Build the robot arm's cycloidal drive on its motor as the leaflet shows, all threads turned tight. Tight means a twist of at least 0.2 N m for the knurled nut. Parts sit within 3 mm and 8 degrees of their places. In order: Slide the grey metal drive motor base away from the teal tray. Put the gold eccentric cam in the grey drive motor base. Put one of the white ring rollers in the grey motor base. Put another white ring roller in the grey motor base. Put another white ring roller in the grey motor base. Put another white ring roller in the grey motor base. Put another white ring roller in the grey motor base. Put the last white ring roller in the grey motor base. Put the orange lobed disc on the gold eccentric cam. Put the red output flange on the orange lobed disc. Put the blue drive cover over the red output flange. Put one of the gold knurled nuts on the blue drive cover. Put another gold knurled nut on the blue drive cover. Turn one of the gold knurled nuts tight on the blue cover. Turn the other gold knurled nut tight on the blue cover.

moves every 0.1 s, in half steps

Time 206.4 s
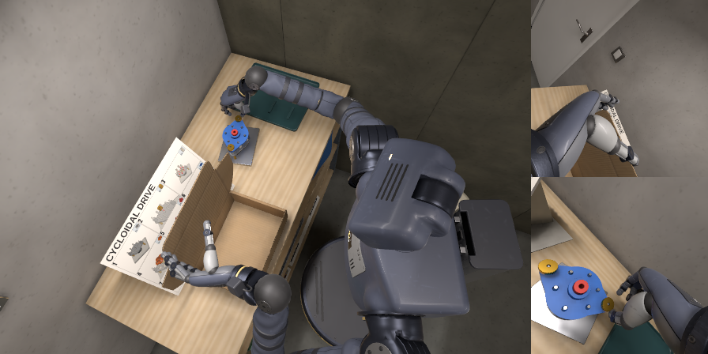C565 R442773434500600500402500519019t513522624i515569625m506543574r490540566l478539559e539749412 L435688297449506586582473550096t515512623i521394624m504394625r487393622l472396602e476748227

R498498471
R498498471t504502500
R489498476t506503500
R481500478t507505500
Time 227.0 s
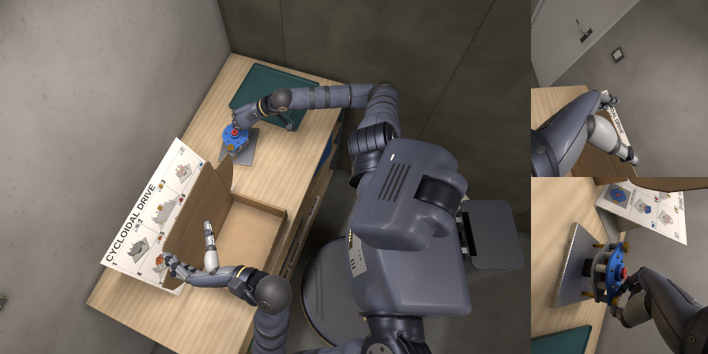C565 R446774429452567557423500436008t515531623i517563625m506545563r490541557l478541552e565738417 L436688296449505586582473550096t515512623i521394624m504394625r487393622l472396602e477747227

R496500500500530500500
R494500501500524500500t505533484r500501499l500501499
hold
R497500504502504499500
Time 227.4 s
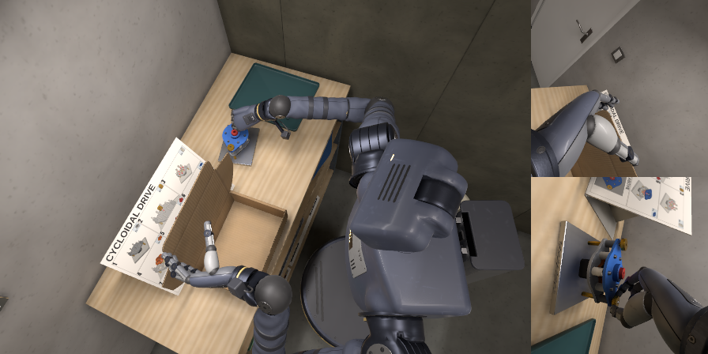C565 R446774428460568562415500447009t515530623i517563625m506545563r490542556l478542551e562748410 L436688296449505586582473550096t515512623i521394624m504394625r487393622l472396602e477747227

Rt505534484i505468484r499501499
hold
R497500504501508502500
R496500505501520502500
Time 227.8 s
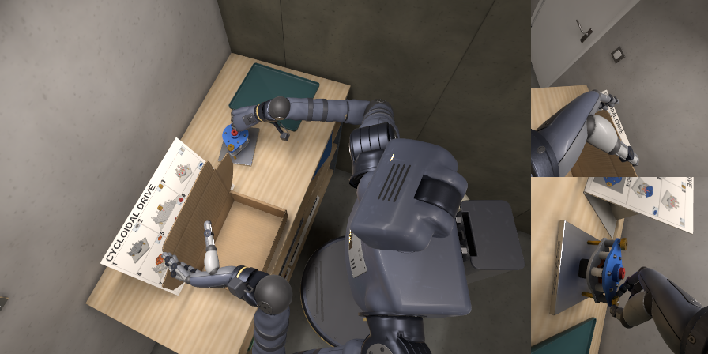C565 R445774428463567564413500450009t516530623i516563624m506545563r490543556l478542551e562749408 L436688296449505586582473550096t515512623i521394624m504394625r487393622l472396602e477747227

R494500506500528500500
R494500506502530499500
R494500506502524499500
hold
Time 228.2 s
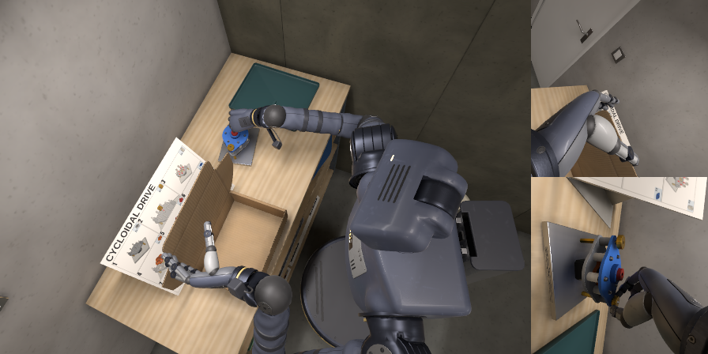C565 R445774428476567570406500467009t516530623i516562624m506545563r490543556l478542551e556758401 L435688296449505586582473550096t515512623i521394624m504394625r487393622l472396602e477747227

R498500505500504500500
hold
R498500505
R498500505500508500500
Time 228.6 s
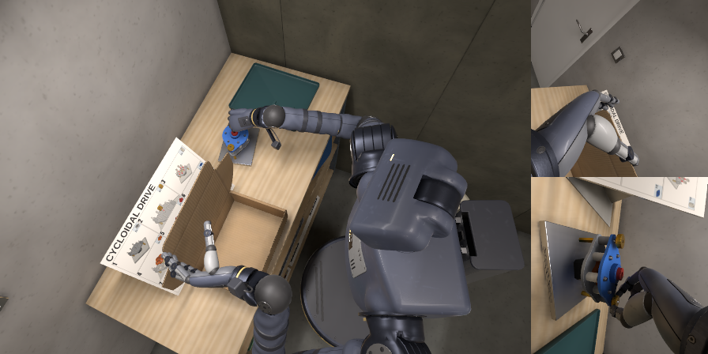C565 R445774429477567570405500468009t516530623i516563624m506545563r490543556l478542551e555759400 L435688296449505586582473550096t515512623i521394624m504394625r487393622l472396602e477747227

R496500505500518500500
R496500505500526500500
R496500505500530500500
R496500505502524499500e464526463
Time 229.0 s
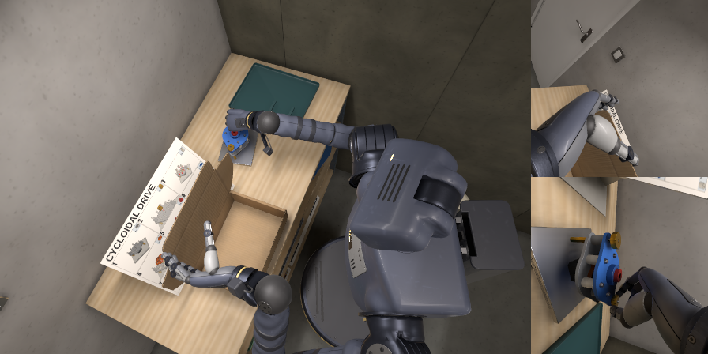C565 R445774429488568573401500484009t516530623i516562624m506545563r490543556l478542551e549764394 L435688296449505586582473550096t515512623i521394624m504394625r487393622l472396602e477747227

R497500504502512499500
hold
R500500504501502502500
hold
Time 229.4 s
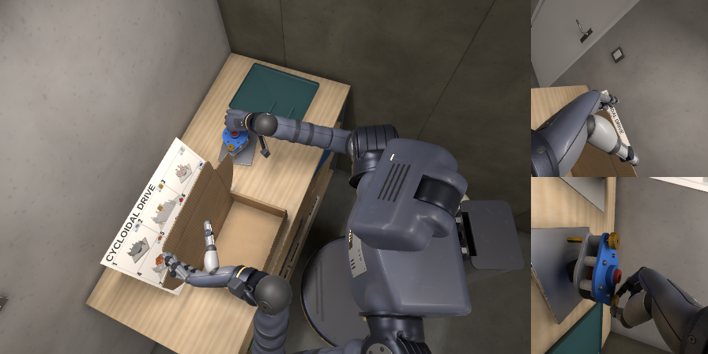C565 R445774429492567574401500490009t515530623i516562624m506545563r490543556l478542551e546766391 L436688296449505586582473550096t515512623i521394624m504394625r487393622l472396602e477747227

Rt506535484
R499500503502506499500
R498500501502518499500
R497500502500526500500
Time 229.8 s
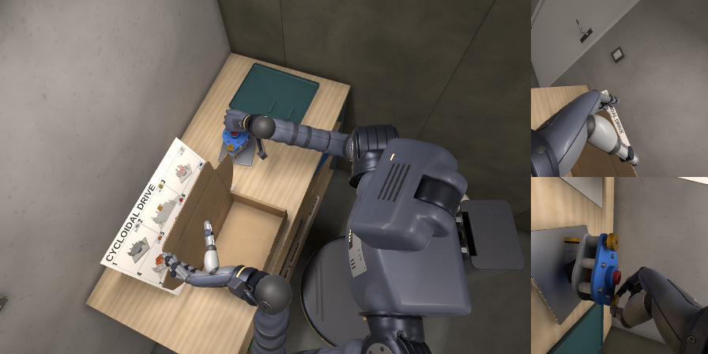C565 R445774429498567574400500498009t515530624i516562624m506545563r490543556l478542551e544767389 L436688296449505586582473550096t515512623i521394624m504394625r487393622l472396602e477747227

R497500502500530500500
R497500502500524500500
hold
hold
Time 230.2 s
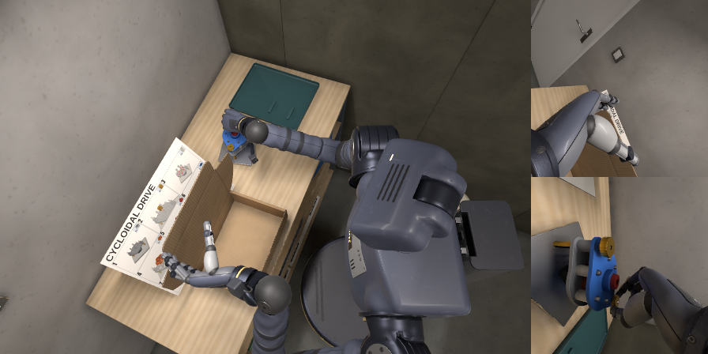C565 R444774429508567574401500511009t515529624i516562624m506545563r490543556l478542551e538769384 L435688296449505586582473550096t515512623i521394624m504394625r487393622l472396602e477747227

Rt507536483i505470486
hold
R500500500500506500500
R498500501499516498500
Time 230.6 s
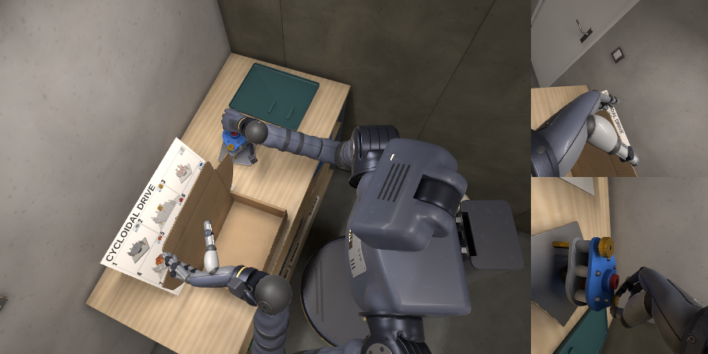C565 R444774429510567573401499513009t515530624i517562624m506545563r490543556l478542551e537769383 L436688296449505586582473550096t515512623i521394624m504394625r487393622l472396602e477747227

R498500501499522498500
R497500502500524500500
R498500501502520499500
hold
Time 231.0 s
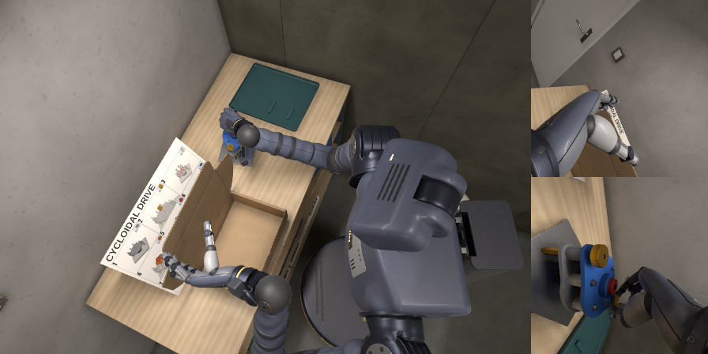C565 R444774429520567571404500527009t515529624i517562624m506545563r490543556l478542551e531770380 L435688296449505586582473550096t515512623i521394624m504394625r487393622l472396602e477747227

R500500500
Rt508537482
hold
Rt504520493i501484494
Rt499500500i500499500
Rt500498500i500501500
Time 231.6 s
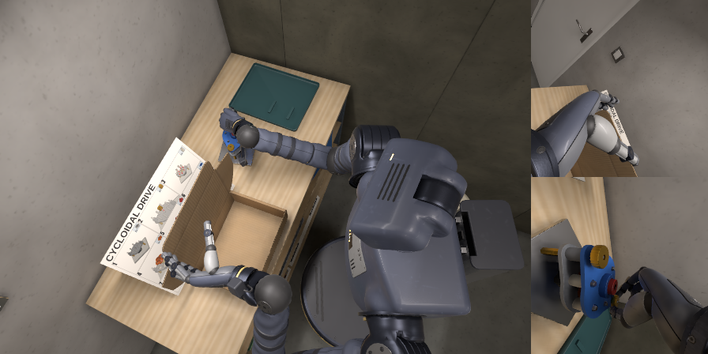C565 R444774429520567571404500527010t515529624i516562624m506545563r490543556l478542551e530770379 L435688296449505586582473550096t515512623i521394624m504394625r487393622l472396602e477747227

Rt500498500i501503500
Rt501497499i501503500
Rt501493500i500507501m500499503r500499502l500499501
Ri499508501m500499507r500498506l501497503
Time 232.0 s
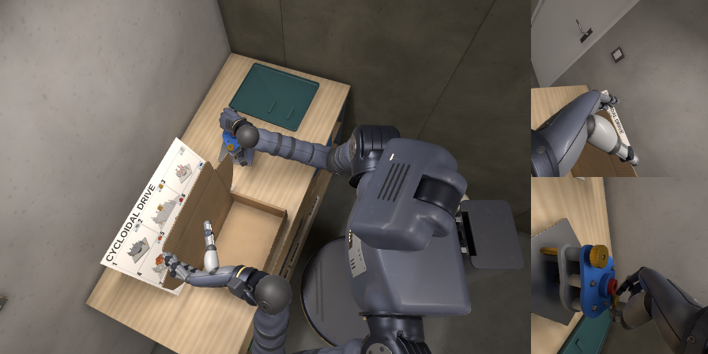C565 R444774429521567571404500528017t515524624i517567625m506545563r490542556l478542551e530770379 L435688296449505586582473550096t515512623i521394624m504394625r487393622l472396602e477747227

Rt500496501i498506501m500499508r500499504l500499504
R500500500500494500500i499502500m500499507r500499503l501498504
R502500499500482500500t500501500i499500500m500500505r500499505l501499506
R506500499500472500500t500501500
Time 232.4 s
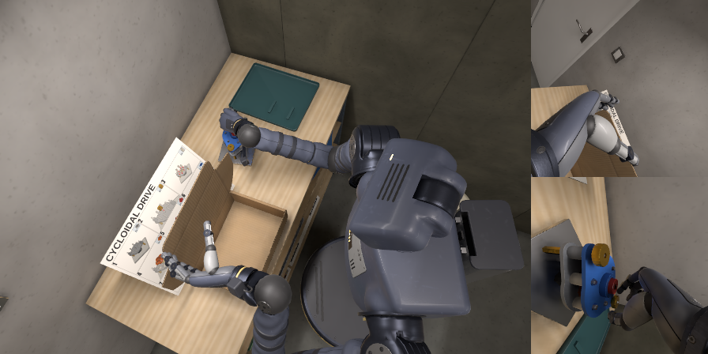C565 R444774429517567572403500522023t515520624i516572625m506543572r490540561l478539556e532770381 L435688296449505586582473550096t515512623i521394624m504394625r487393622l472396602e477747227

R506500499500464500500r500500504
R506500499498462501500m500500501
R507500501498462501500r500500501
R507500501500460500500
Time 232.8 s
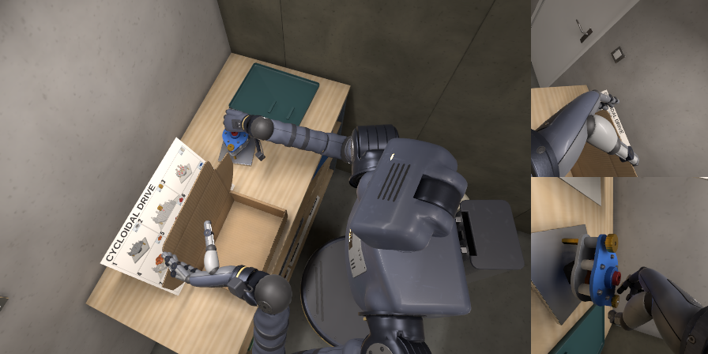C565 R445774429497567574400500495022t515521624i515572625m506543574r490540565l479539559e544767388 L435688296449505586582473550096t515512623i521394624m504394625r487393622l472396602e477747227

R504500500500460500500
R505502502500462500500
R505502502498464501500
R505500502498468501500
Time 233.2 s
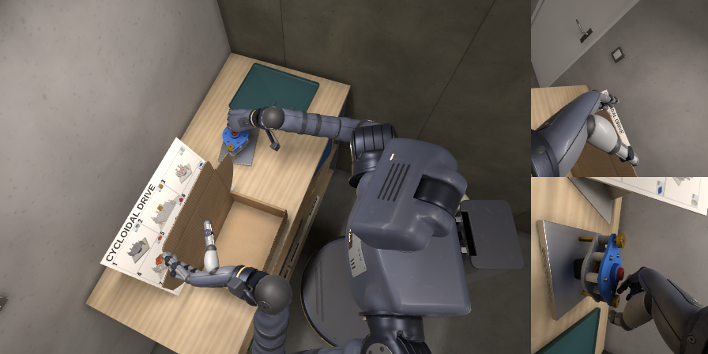C565 R445774429476567570406500467022t515521624i515572625m506543574r490540566l479539559e555759399 L435688296449505586582473550096t515512623i521394624m504394625r487393622l472396602e477747227

R503500501500474500500
R501500502500484500500
R500500500
hold
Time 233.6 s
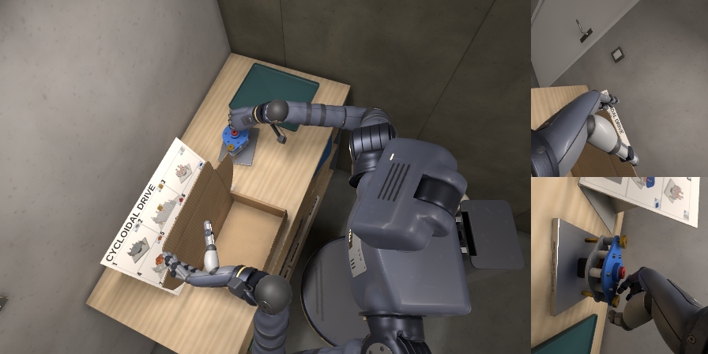C565 R445774429467567566411500455022t515521624i515572625m506543574r490540566l479539559e559754405 L436688296449505586582473550096t515512623i521394624m504394625r487393622l472396602e477747227

hold
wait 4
R502500499t500503500i500497500
R503498501t501513497i501487497m500500498r500501498l500501499
Rt500505500i500495500m500500501r500500501l500501500
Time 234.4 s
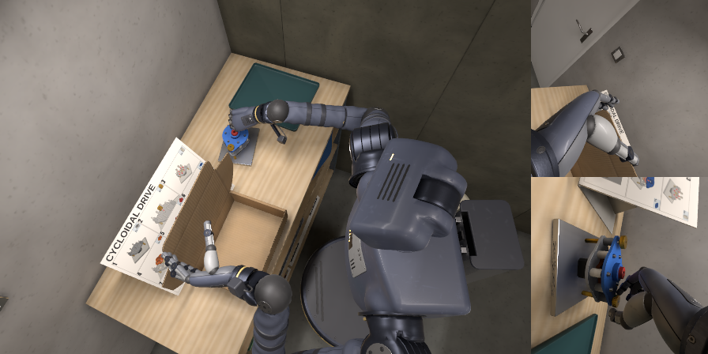C565 R445774429467567566411500455012t516528623i516566624m507543573r490540565l479539559e560754405 L435688296449505586582473550096t515512623i521394624m504394625r487393622l472396602e477747227

Rt500503500i500497500m500500501r500500501
R500500500t500498501
Rt501515496i502484495m500500498r500500498l501500499
Rt503530489i505471488m500500497r500500497l501500497
Rt504535484i506466483m500500497
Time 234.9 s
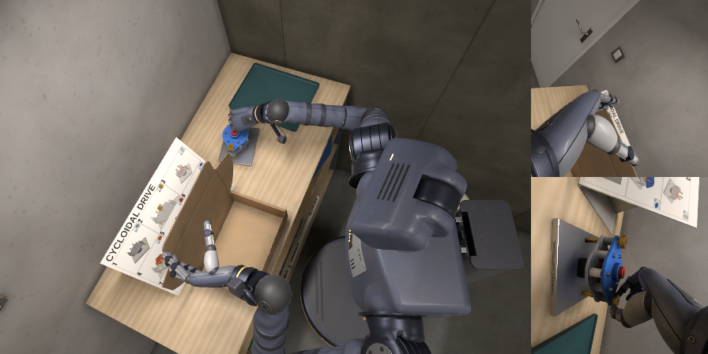C565 R445774429467567566411500455008t516530623i515564624m507543573r490540564l479540558e560754405 L435688296449505586582473550096t515512623i521394624m504394625r487393622l472396602e477747227

Rm500500497r500500497
Rt504534484i507466483m500500497r500500497l500500498
Rm500500497l500500498
Rt503533485m500500497r500500497l500500498
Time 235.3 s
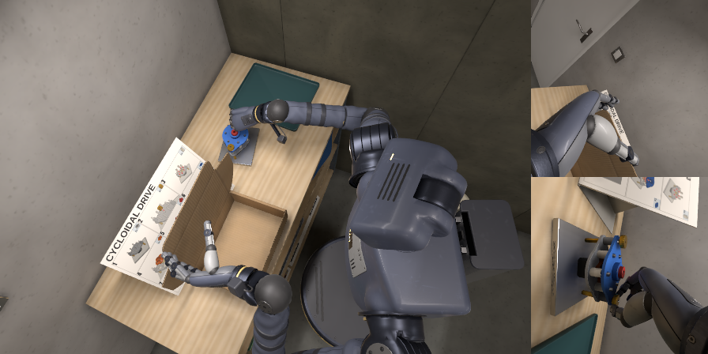C565 R445774429467567566410500455007t516531623i515564624m507543569r490540561l479540555e560754405 L435688296449505586582473550096t515512623i521394624m504394625r487393622l472396602e477747227

Rm500500497r500501497l500501498
hold
Rm500500497r500501498l500501498
hold
